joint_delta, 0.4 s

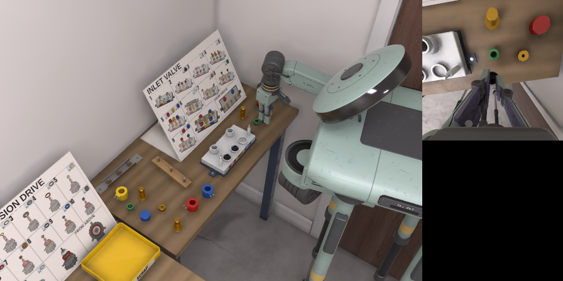R joints 119 91 -72 122 -79 105 -152, 427 -342 838, 0 0 -100, -41 -91 0, 10. Torso joints 550. Base. Camera 175 968 2178, 22 -63 -75, -94 -35 2

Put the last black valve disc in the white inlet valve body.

R444599534534613457554490 B500500500
